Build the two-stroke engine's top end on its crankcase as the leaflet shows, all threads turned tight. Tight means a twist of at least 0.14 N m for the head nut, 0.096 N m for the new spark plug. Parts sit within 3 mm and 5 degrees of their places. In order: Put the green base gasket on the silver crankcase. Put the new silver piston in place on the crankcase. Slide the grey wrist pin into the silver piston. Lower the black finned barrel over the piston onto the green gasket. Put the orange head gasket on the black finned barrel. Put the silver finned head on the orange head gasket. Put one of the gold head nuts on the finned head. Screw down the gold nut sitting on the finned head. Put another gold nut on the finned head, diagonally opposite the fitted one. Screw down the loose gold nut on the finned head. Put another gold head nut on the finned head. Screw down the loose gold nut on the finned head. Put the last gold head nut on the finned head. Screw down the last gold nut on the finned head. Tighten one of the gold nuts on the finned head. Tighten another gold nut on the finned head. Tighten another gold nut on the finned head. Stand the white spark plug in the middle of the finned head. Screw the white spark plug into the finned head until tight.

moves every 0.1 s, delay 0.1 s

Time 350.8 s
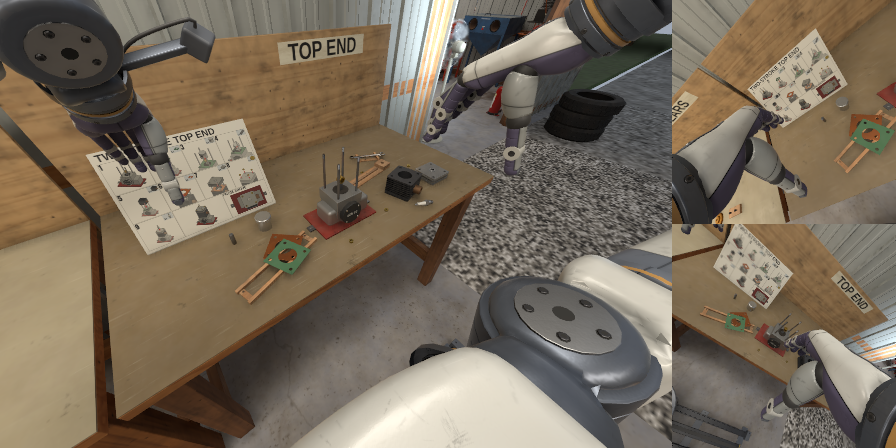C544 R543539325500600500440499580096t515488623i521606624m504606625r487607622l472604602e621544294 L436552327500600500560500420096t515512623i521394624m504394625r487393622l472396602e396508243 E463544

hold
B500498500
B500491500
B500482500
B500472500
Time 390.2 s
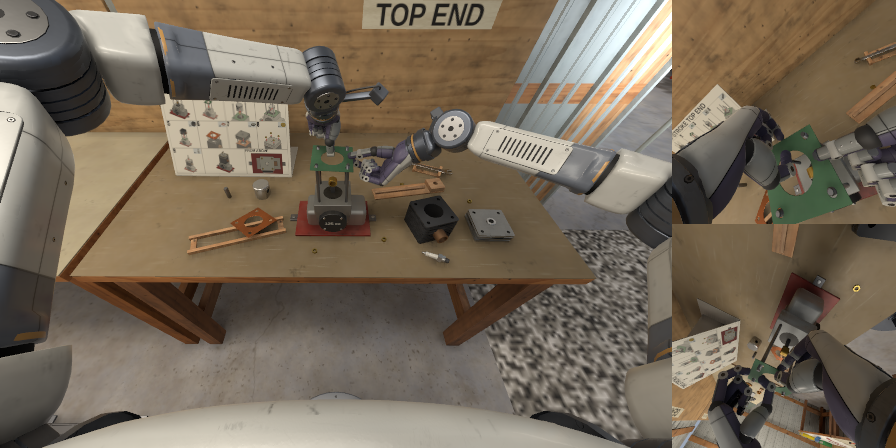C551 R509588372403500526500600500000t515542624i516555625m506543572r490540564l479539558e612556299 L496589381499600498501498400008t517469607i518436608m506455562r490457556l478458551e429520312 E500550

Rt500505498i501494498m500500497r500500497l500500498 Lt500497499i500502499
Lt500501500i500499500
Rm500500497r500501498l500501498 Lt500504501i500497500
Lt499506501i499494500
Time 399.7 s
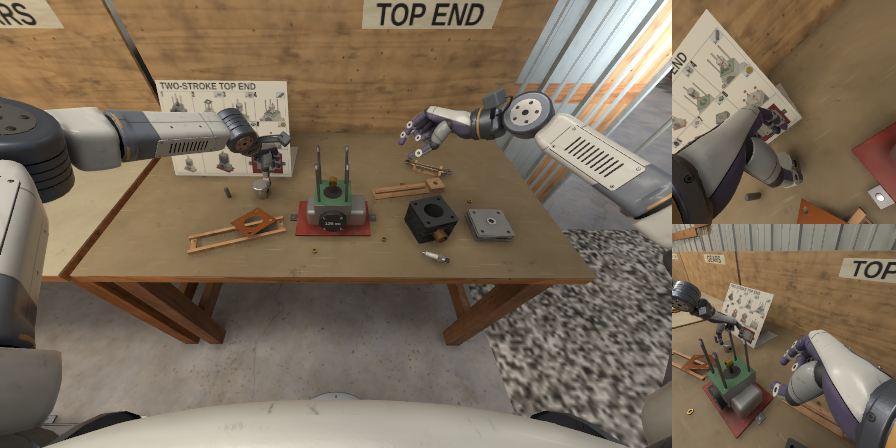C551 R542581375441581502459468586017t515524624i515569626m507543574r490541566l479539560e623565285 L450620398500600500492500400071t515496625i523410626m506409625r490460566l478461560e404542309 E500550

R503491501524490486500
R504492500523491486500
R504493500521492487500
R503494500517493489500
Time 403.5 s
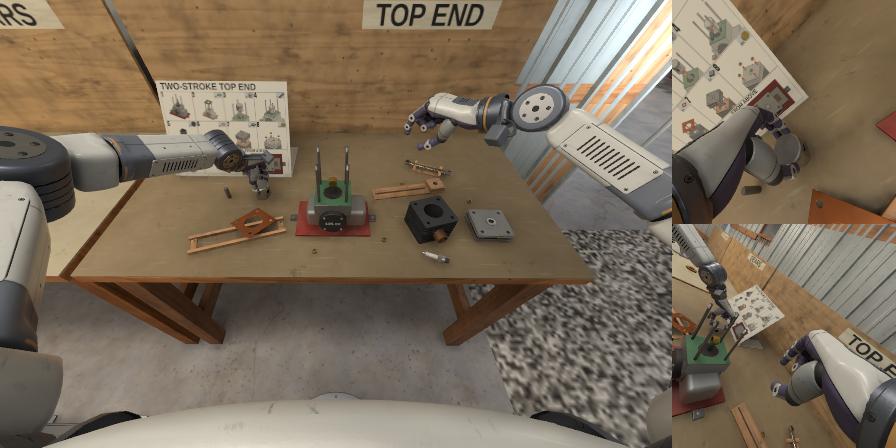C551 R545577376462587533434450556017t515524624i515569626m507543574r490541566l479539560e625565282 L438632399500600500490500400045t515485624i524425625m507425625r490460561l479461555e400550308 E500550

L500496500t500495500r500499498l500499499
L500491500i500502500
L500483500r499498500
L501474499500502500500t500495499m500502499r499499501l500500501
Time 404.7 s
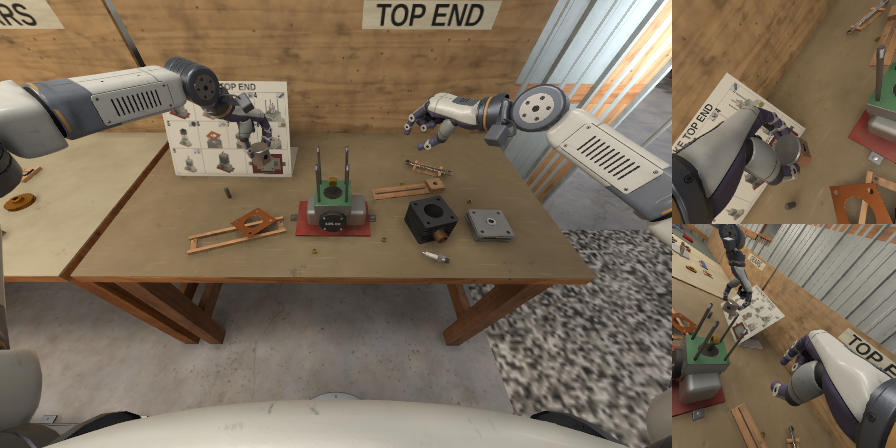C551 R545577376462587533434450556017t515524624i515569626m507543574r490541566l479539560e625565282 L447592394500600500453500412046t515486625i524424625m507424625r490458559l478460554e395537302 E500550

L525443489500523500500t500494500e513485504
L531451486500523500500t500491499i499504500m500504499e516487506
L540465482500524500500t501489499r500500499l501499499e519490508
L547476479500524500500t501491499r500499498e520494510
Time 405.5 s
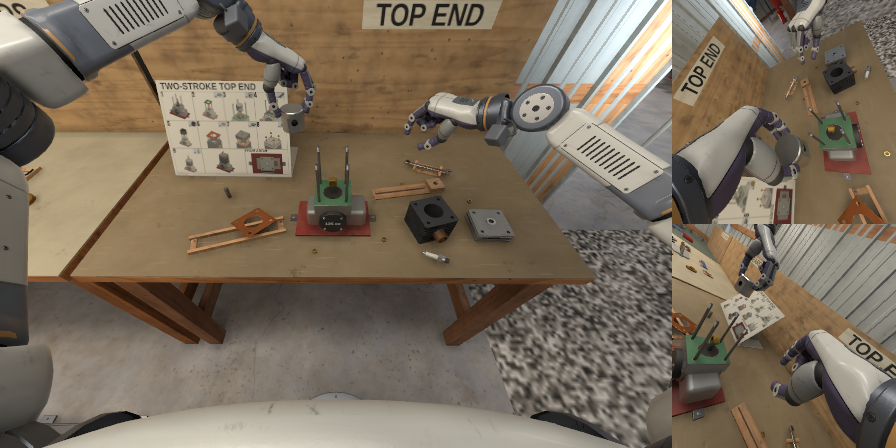C551 R545577376462587532434450556017t515524624i515569626m507543574r490541566l479539560e625565283 L478563380500600500409500459046t515486624i524424626m507424625r490458558l479459553e409529308 E500550

L542522481500515499500t500492500r500501501e517512510
L526539488500510500500t500491499i499504500m500504499e508519508
L509544495t500489499r500500499l500499499e499522505
L502538499t500491499r500499498e497518503
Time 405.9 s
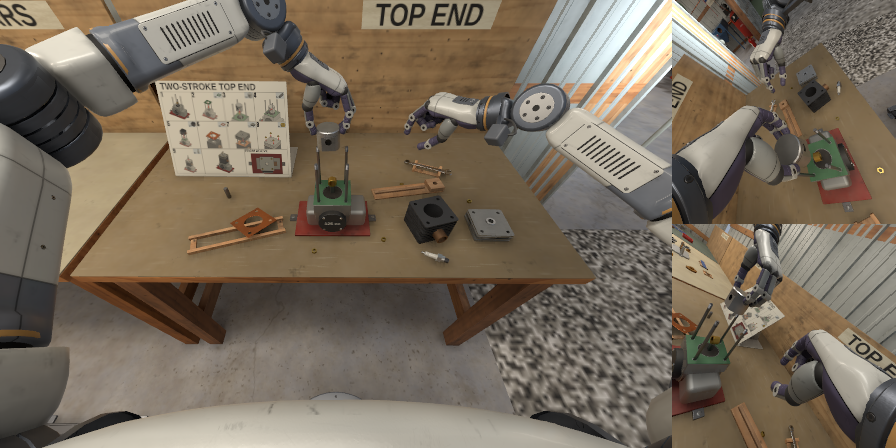C551 R545577376462586533434450556017t515524624i515569626m507543574r490541566l479539560e625565283 L496571372500600500402500482046t515486625i524424625m507424625r490458559l478460554e416533313 E500550

L499532500t500492499e496516502
L500527499t500493499e497511501
L500522499t500494500i500504500m500503500r500500501
L500517500i500503500l501501501
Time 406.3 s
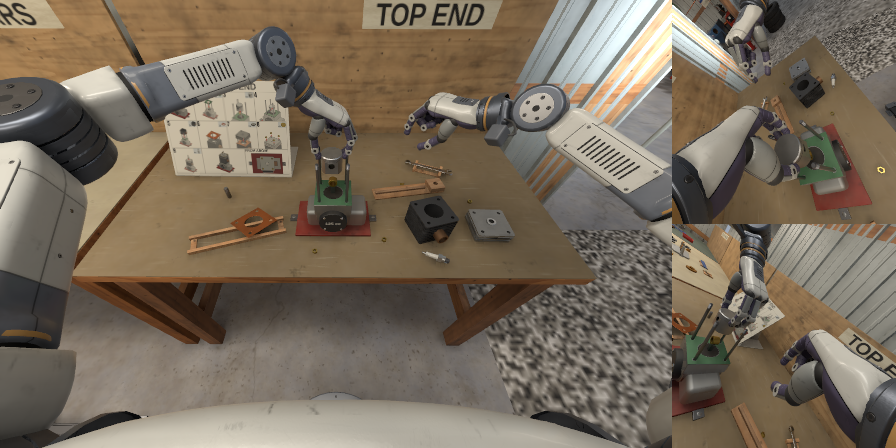C551 R545577376462587533434450556017t515524624i515569626m507543574r490541566l479539560e625565283 L497586372500600500401500483046t515486624i524424626m507424625r490458557l478459553e415540314 E500550

L499511501
Lt501495499r500501501l501501501
L500499500t501496499i500502499r500501502l500500501
Lt500497499m500502499r500501502l500500502
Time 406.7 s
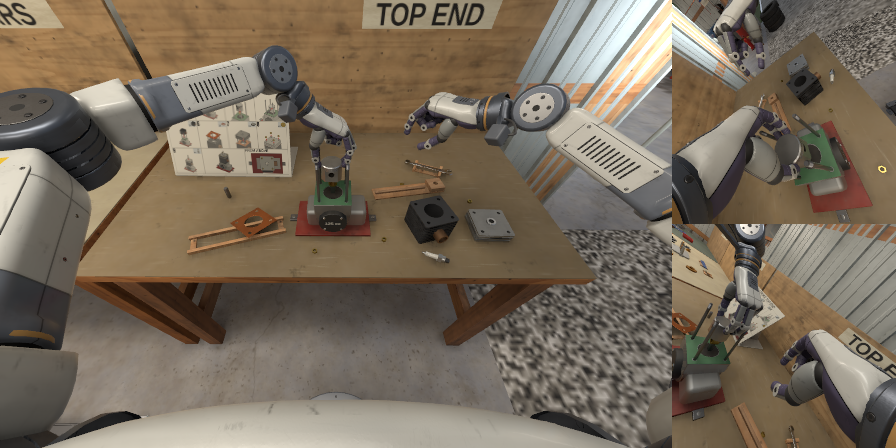C551 R545577376462587532434450556017t515524624i515569626m507543574r490541566l479539560e625565282 L497590372500600500402500483047t515486625i524424626m507424626r490458559l479460554e415542314 E500550

Lr500501503
Lt500493499i499503500m500503499r500500501
Lt500489499i499504500m500504499r500500499l501500499
Lt501488499i499505500m500505499r500500497l500499498
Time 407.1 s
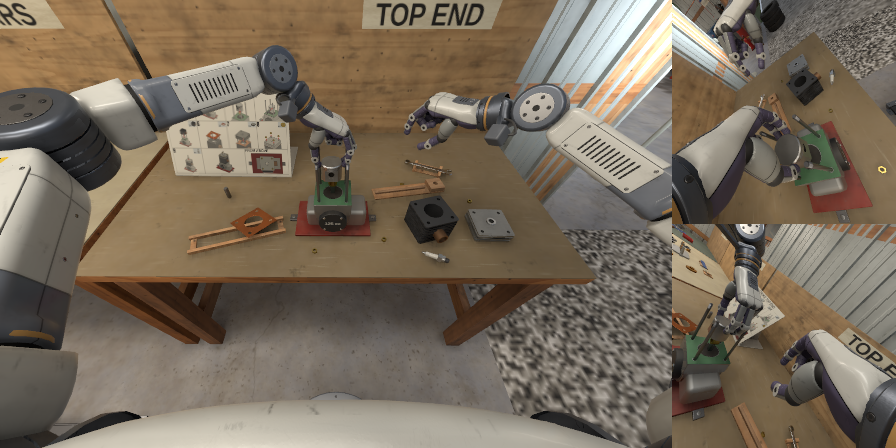C551 R545577376462587533434450556017t515524624i515569626m507543574r490541566l479539560e625565282 L497590372500600500402500483047t515486624i524424625m507424625r490459562l478460555e415542314 E500550

Lr500500497
L500500500501500500500t500492499r500499497l500499498
L501502500503501500500t500493499i499504499m500504499
L502505500503501500500t500495499m500503499r500499500
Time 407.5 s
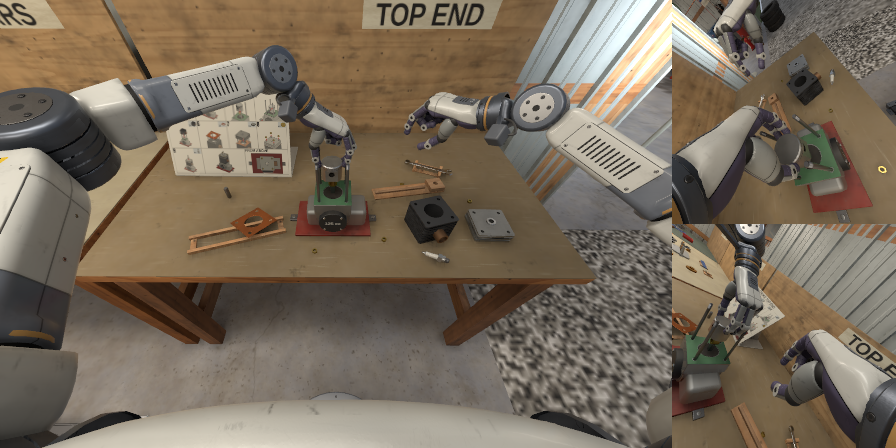C551 R545577376462587533434450556017t515524624i515569626m507543574r490541566l479539560e625565282 L497590372500600501402500483046t515485624i524424626m507424625r490459558l478459553e414542314 E500550

L502507500502500500500t500495500i500503500l501501501
L501509500i500503500r500500502
L500511499t500492500
L500513499
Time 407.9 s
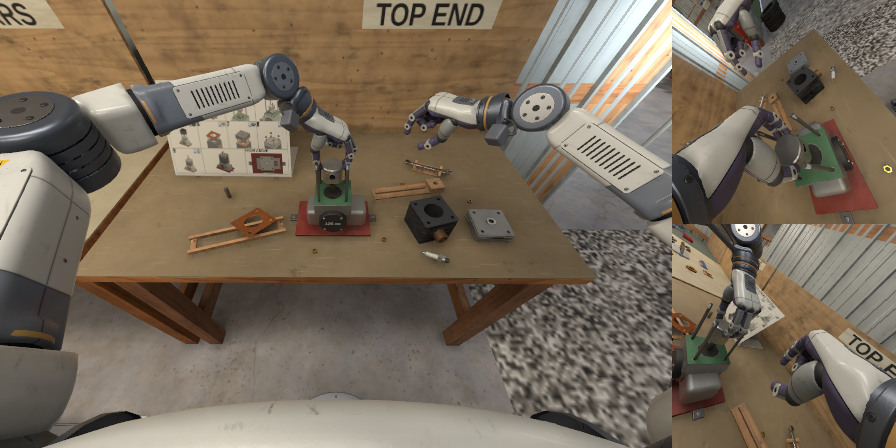C551 R545577376462587533434450556017t515524624i515569626m507543574r490541566l479539560e625565283 L498594372500600504401500483047t515486624i524424626m507424625r490458559l479459553e414544314 E500550

L500514500t500493499
L500513500t500494499
L500509500t500495500m500503500
L500504500t500495500l500500501
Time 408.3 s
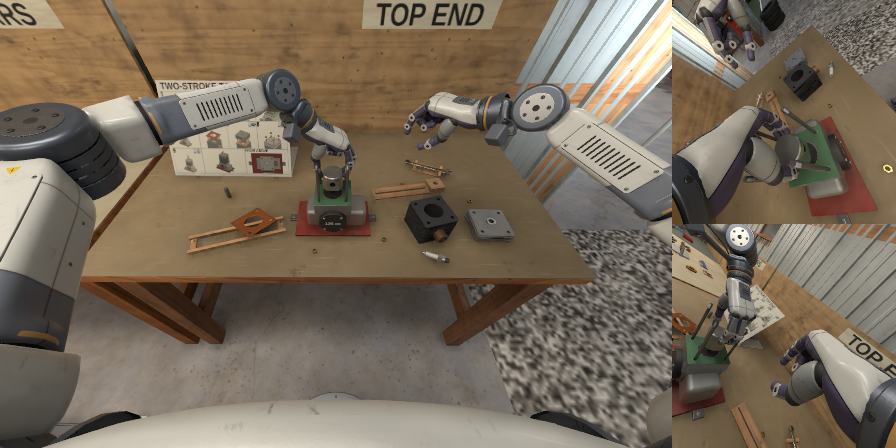C551 R545577376462587533434450556017t515524624i515569626m507543574r490541566l479539560e625565282 L498599372500600504401500483046t515486624i524424626m507424625r490458559l479459554e414546314 E500550

Lr500500501
L500500500
hold
hold
Lt500495499i500502499r500501501l500501501
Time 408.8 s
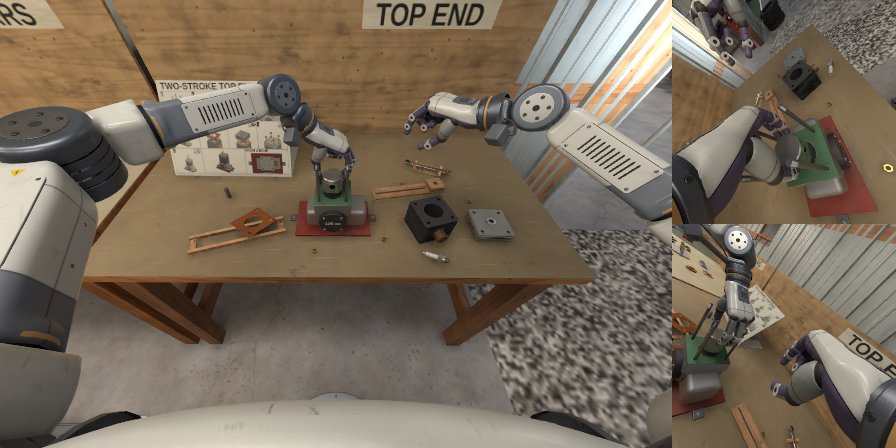C551 R545577376462587533434450556017t515524624i515569626m507543574r490541566l479539560e625565282 L497600372500600504401500483047t515486625i524424626m507424626r490458560l479459555e414547314 E500550

hold
Lm500502499
Lt501493500i499503500m500503499
L500500500t500494500
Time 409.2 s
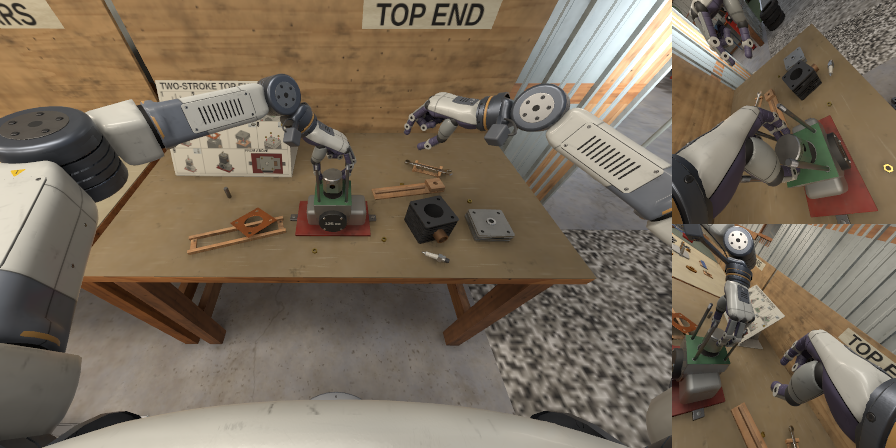C551 R545577376462587533434450556017t515524624i515569626m507543574r490541566l479539560e625565282 L497600372500600504401500483047t515486624i524424625m507424626r490459561l478460555e414547314 E500550

Lt500498500i500501500m500501500
Lt500501500i500499500m500499501
Lt500504500i500497500m500497500
Lt500505500i500495500m500495500
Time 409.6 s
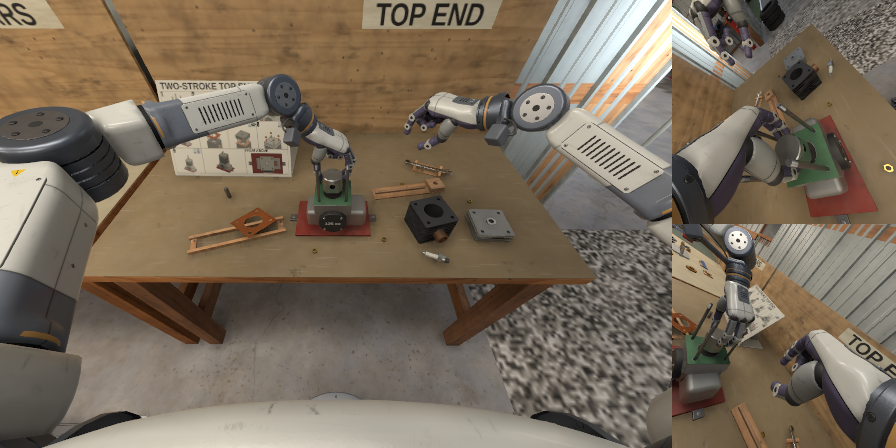C551 R545577376462587533434450556017t515524624i515569626m507543574r490541566l479539560e625565282 L497600372500600504401500483048t515487625i524424625m507424626r490459561l478460555e414547314 E500550

Lt500506500i500493500m500492500r500500502l500500502
Lt500502500m500494500
Ll501501502
L500499500r500500502l501500502
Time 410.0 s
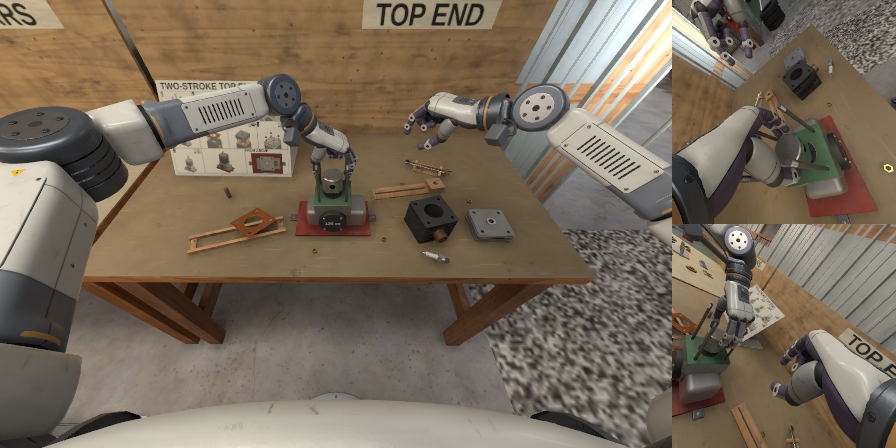C551 R545577376462587533434450556017t515524624i515569626m507543574r490541566l479539560e625565283 L497600372500600504401500483061t515492625i524416626m507416626r490459563l478461557e414547314 E500550

L500495500t500499500
L500488500r500500502e500491499
L500478500l500500501e501485499
L500468500r500500501
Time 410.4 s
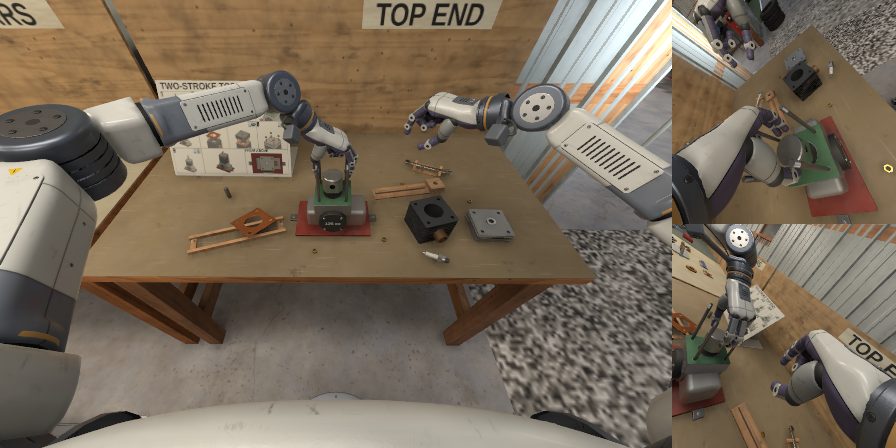C551 R545577376462587532434450556017t515524624i515569626m507543574r490541566l479539560e625565282 L497597372500600504401500483060t515491625i524416625m507415626r490459565l479461559e414544314 E500550

L500461499
L500458500
L500464500
L500475500e503485498
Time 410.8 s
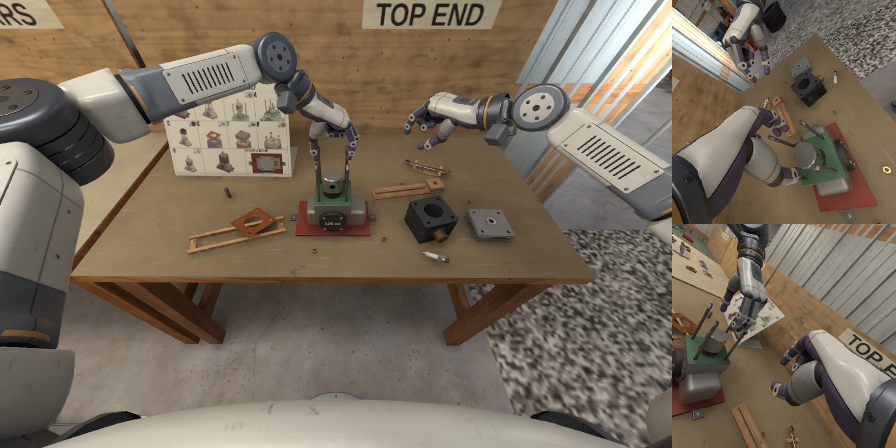C551 R545577376462587533434450556017t515524624i515569626m507543574r490541566l479539560e625565283 L497583372500600504401500483060t515491625i524416625m507415626r490459566l479461559e414538313 E500550

L500488500e502491499
hold
hold
hold
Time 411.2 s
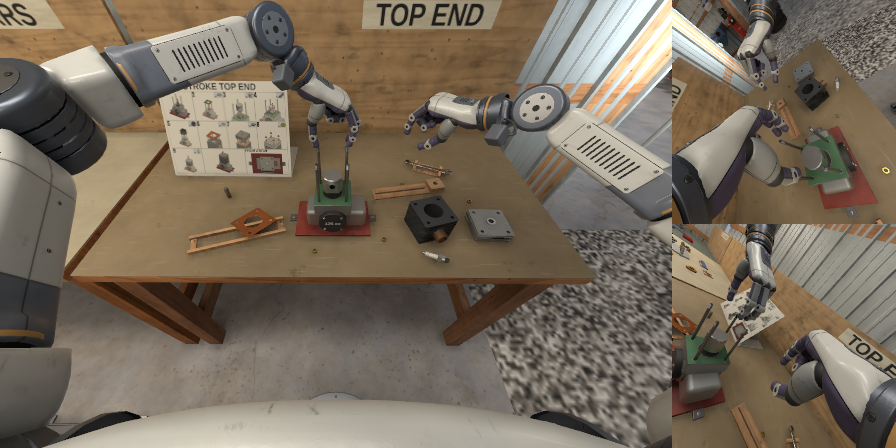C551 R545577376462587533434450556017t515524624i515569626m507543574r490541566l479539560e625565283 L498576372500600504401500483060t515491625i524416625m507415626r490459566l479461560e415535313 E500550

hold
R497500499499501498500 L494500505500497500500t500494500i500506500m500506500
R492500498496502496500 L485500511500493500500t500488500i500512500m500513500
R484499497493505492500 L469500519500487500500i500512500
R477499496489507489500 L453500524500482500500t500490500i500506500m500506500
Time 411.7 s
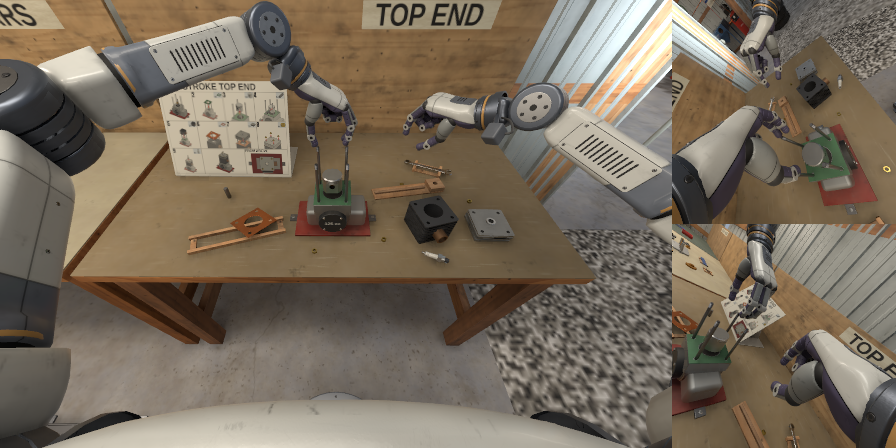C551 R543577376466589530434454559017t515524624i515569626m507543574r490541566l479539560e623562285 L493576375499600503403500477044t515483625i524424626m507424626r490459566l479461560e412535312 E500550

R470498496485510485500 L440500524499479499500t500497500i500505500m500505500e471497486
R467498495483512484500 L432502521499478499500t500497500i500503500e467497483
R469498496484512485500 L430506518499478500500t500498499m500503499e467499481
R475498496486510488500 L432513517500478500500t500491498i499505499m500505498r500500498l500500498e469504482
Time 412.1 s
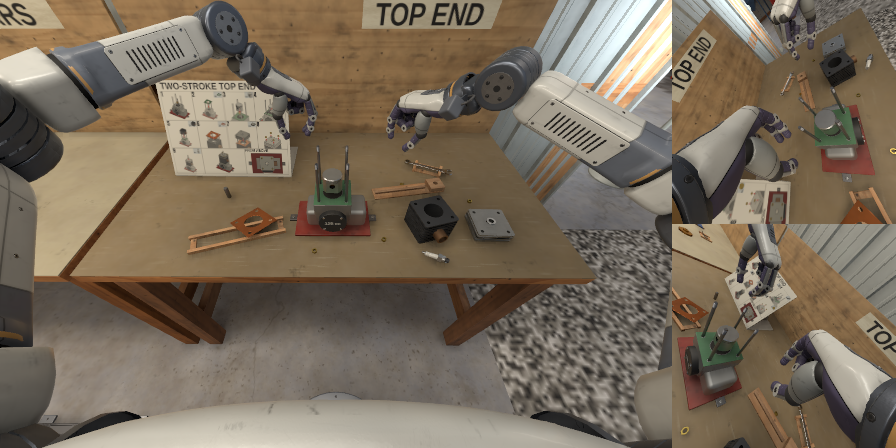C551 R532577373488598514437482576017t515524624i515569626m507543574r490541566l479539560e613552298 L469577384499600502414501449032t515477625i524430626m507431626r490459566l479461560e400534305 E500550

R483499497489507491500 L436525515500478500500t500499500i499500500m500500499r500500501l501500500e471509482
R490500498493504494500 L440536512500478500500i500499500m500499500l500500501e474512484
L446546510499479500500l500500501e479515486
R498500500 L449549509500480500500e483518490
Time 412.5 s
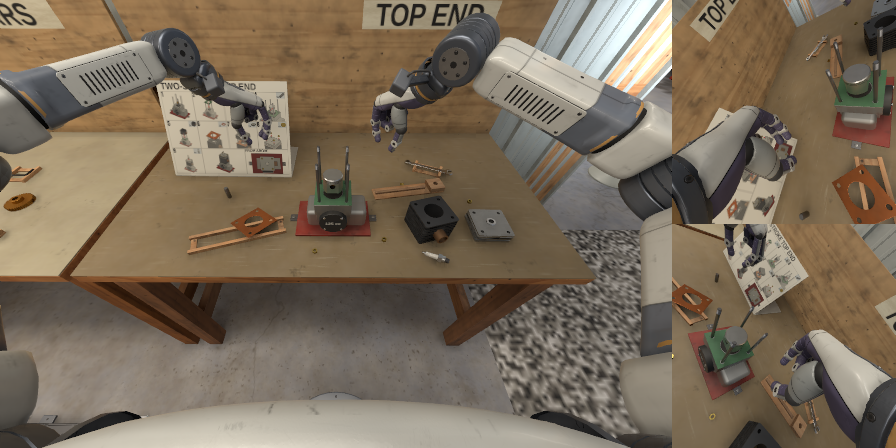C551 R527576372500600501443499582017t515524624i515569626m507543574r490541566l479539560e606548304 L446586389499600501431500427027t515474624i523432625m507432625r491459566l479461559e391538300 E500550

L450553508500480500500e486518491
L452551508500480500500e489518492
L453550507500481500500e493517496
L457545507500483500500e496516497
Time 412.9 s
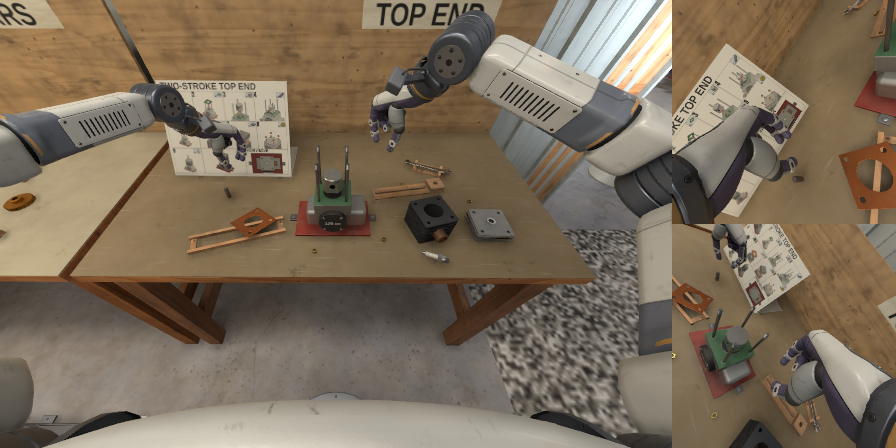C551 R526576372500600501443499582017t515524624i515569626m507543574r490541566l479539560e605548304 L422610393500600500458500409030t515476624i524431625m507431625r491459566l479461560e384547296 E500550

L467534505500487500500e499512500
L480521503500491500500
L491508502
hold
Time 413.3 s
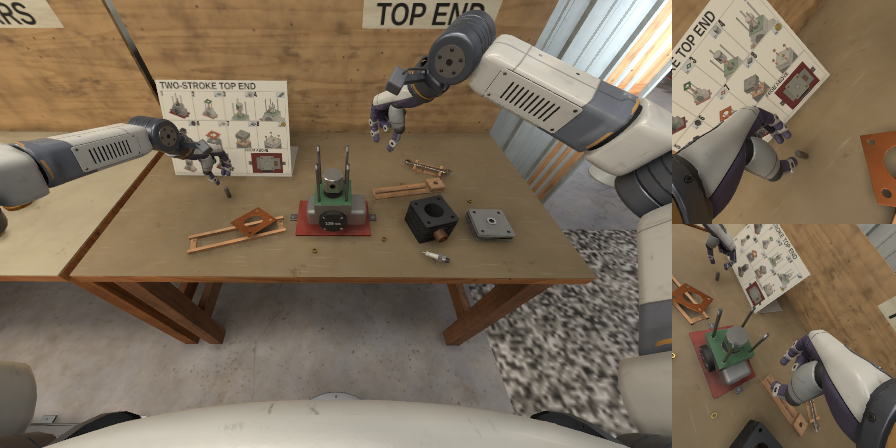C551 R526576372500600501443499582017t515524624i515569626m507543574r490541566l479539560e605548304 L411621395500600500473500404030t515476624i524431625m507431625r491459566l479461560e384550295 E500550

L500500500
L501500500500500500500
hold
hold
L501507500
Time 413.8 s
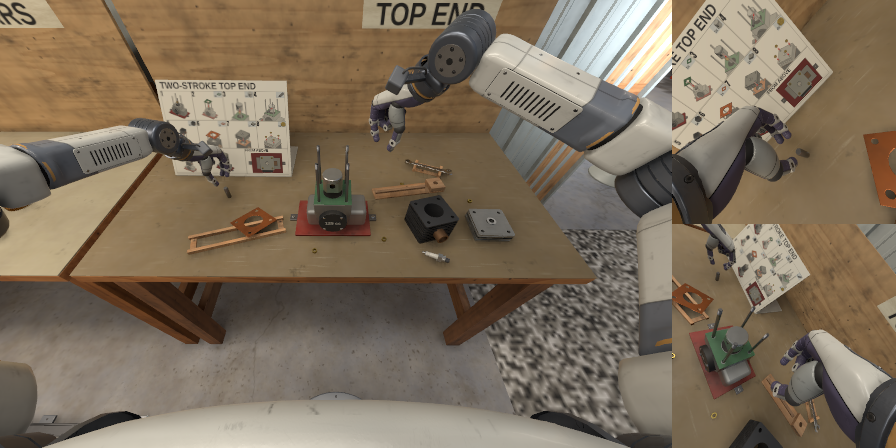C551 R526576372500600501443499582017t515524624i515569626m507543574r490541566l479539560e605548304 L410622395500600500474500403030t515476624i524431625m507431625r491459566l479461560e384550295 E500550

L501513499
L501520499
L501520500
L501518500
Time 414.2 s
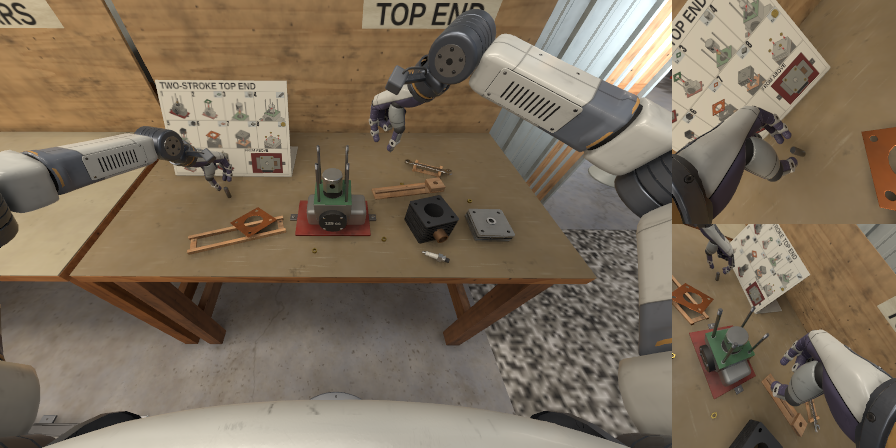C551 R526576372500600501443499582017t515524624i515569626m507543574r490541566l479539560e605548304 L411628395500600500474500404030t515476624i524431625m507431625r491459566l479461560e385552296 E500550

L500513500
L500507499
hold
L500500500
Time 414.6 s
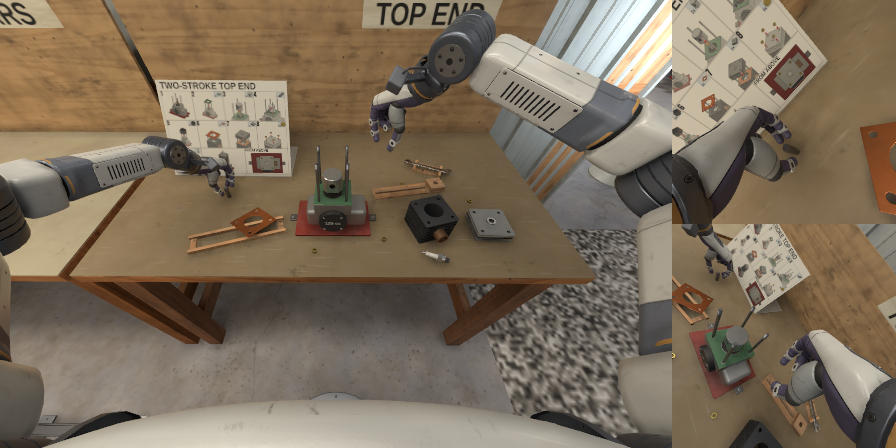C551 R526576372500600501443499582017t515524624i515569626m507543574r490541566l479539560e605548304 L411632395500600500474500404030t515476624i524431625m507431625r491459566l479461560e385556297 E500550

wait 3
L500501500
L500502500t500494500i500505500m500504500
hold
Li500505500m500504500
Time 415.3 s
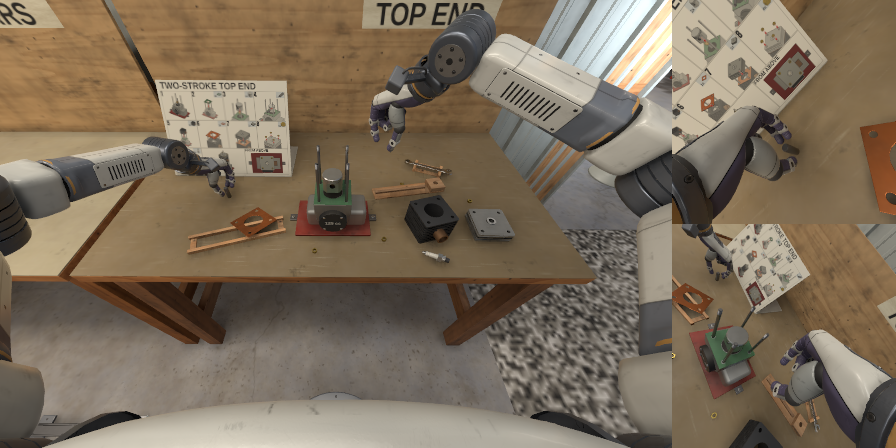C551 R526576372500600501443499582017t515524624i515569626m507543574r490541566l479539560e605548304 L411633395500600500474500404025t515473624i524433625m507433625r491459566l479461560e386556297 E500550

Lt500495500i500505500m500504500
Li500505500m500504500
Lt500496500i500505500m500504500
Lt500495500i500505500m500504500
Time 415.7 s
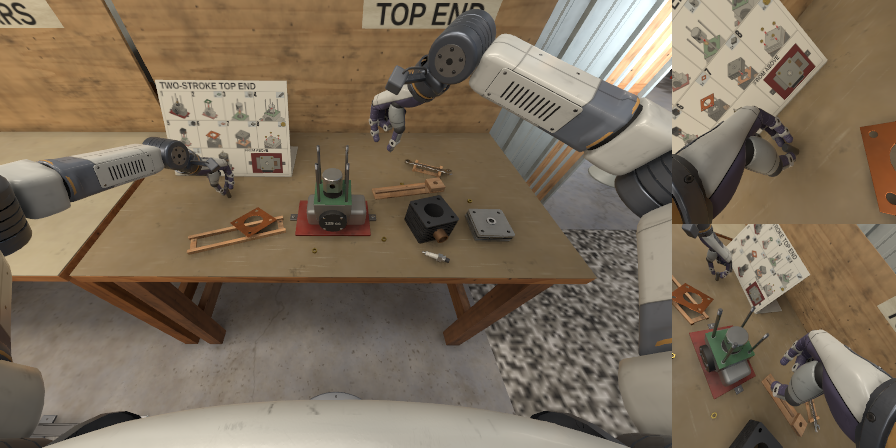C551 R526576372500600501443499582017t515524624i515569626m507543574r490541566l479539560e605548304 L411633395500600500474500404012t515467625i524440626m507439625r491459566l479461560e386556297 E500550

Li500505500m500504500
Lt500495500i500506500m500504500
Lt500498499i500501499m500501500
Lt500491497i499503498m499503498r500500498l500500499
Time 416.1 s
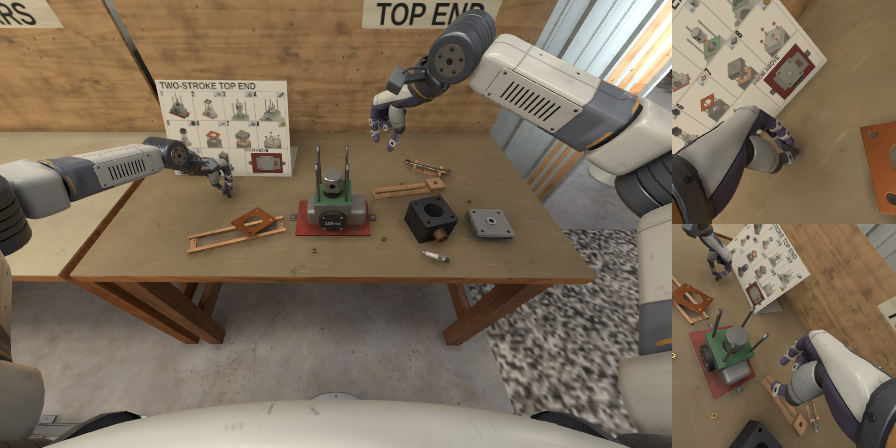C551 R526576372500600501443499582017t515524624i515569626m507543574r490541566l479539560e605548304 L411633395500600500474500404007t515465625i524444626m507441626r491459566l479461560e386556297 E500550

Lt501485494i498505497m499506497r500500497l500500497
Lt502482493i498508497m499508496l501500497
Lt502484494r499500497
Lr499500497l501499498
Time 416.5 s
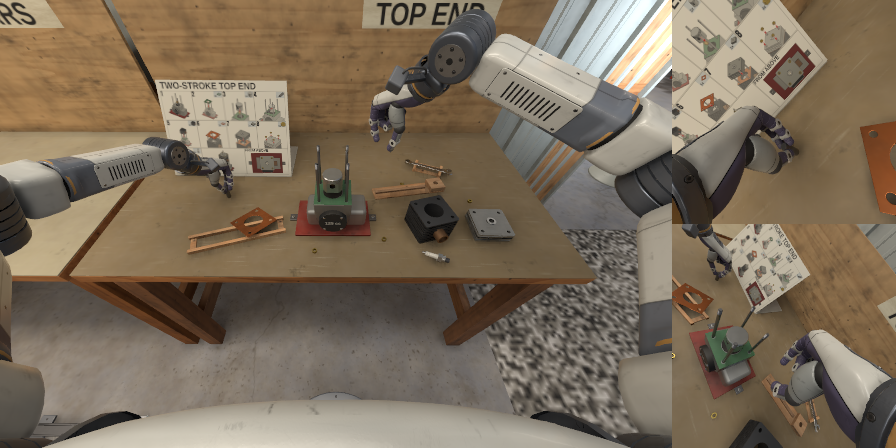C551 R526576372500600501443499582017t515524624i515569626m507543574r490541566l479539560e605548304 L411633395500600500474500404004t515461624i524444625m505441625r490459563l479461557e386556297 E500550

Lt501486495l500500498
Lm500509496r500500497l500500498
Ll500500498
L500498500
L500494500r500499497l500499498
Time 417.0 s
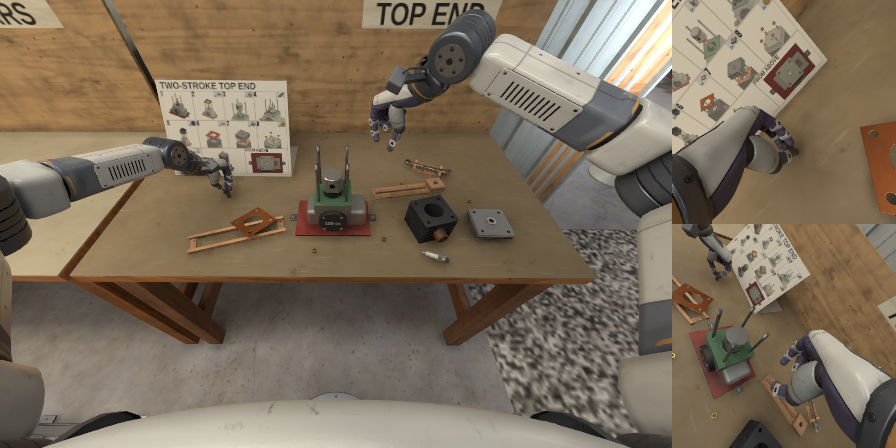C551 R526576372500600501443499582017t515524624i515569626m507543574r490541566l479539560e605548304 L411633395500600500474500404004t515462624i524445625m505441625r490460560l479460554e386556297 E500550

L500486500
L500478500
Re500501500 L504476496500502502500r500499498l500499499e496483497
Re500497500 L512480489500507506500
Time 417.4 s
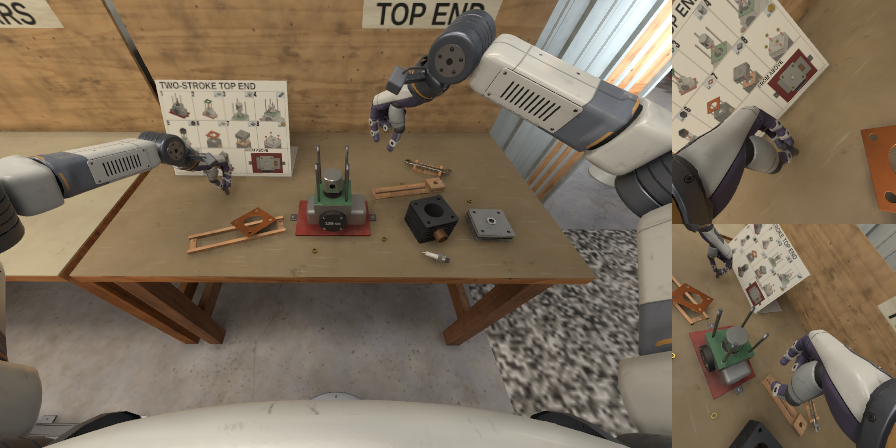C551 R526576372500600501443499582017t515524624i515569626m507543574r490541566l479539560e605548304 L411626395500600500474500404004t515462624i524445625m505441625r490459557l478459552e384552296 E500550

L521486483500512511500
L529491477500516515500
L533494472500519517500
L534495470501520518500
